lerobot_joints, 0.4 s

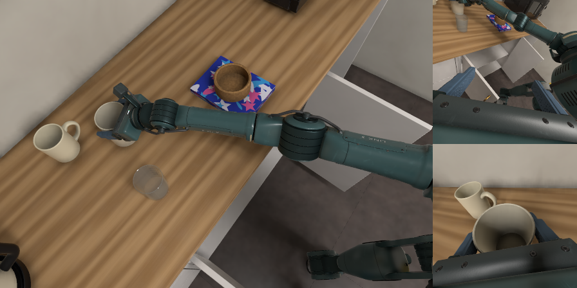R joints 73 34 -43 21 -138 27 9, 756 -575 987, 81 -35 -46, -38 -92 2, 84. L joints 75 39 -41 92 -55 89 -27, 440 92 1197, -19 -84 -51, -97 9 21, 110. Torso joints 392. Camera 485 -162 1625, -1 -42 -91, -99 13 -5
{"right_j1.pos": 72.9, "right_j2.pos": 34.1, "right_j3.pos": -43.4, "right_j4.pos": 21.0, "right_j5.pos": -138.1, "right_j6.pos": 26.8, "right_j7.pos": 8.9, "right_grip.pos": 76, "left_j1.pos": 75.3, "left_j2.pos": 39.3, "left_j3.pos": -41.3, "left_j4.pos": 92.4, "left_j5.pos": -55.3, "left_j6.pos": 88.7, "left_j7.pos": -27.5, "left_grip.pos": 100, "t1.pos": 391.8}

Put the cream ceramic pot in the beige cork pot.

{"right_j1.pos": 73.6, "right_j2.pos": 43.0, "right_j3.pos": -44.7, "right_j4.pos": 40.8, "right_j5.pos": -144.8, "right_j6.pos": 42.0, "right_j7.pos": 21.6, "right_grip.pos": 69, "left_j1.pos": 75.3, "left_j2.pos": 39.3, "left_j3.pos": -41.3, "left_j4.pos": 92.5, "left_j5.pos": -55.3, "left_j6.pos": 88.7, "left_j7.pos": -27.4, "left_grip.pos": 100, "t1.pos": 391.8}
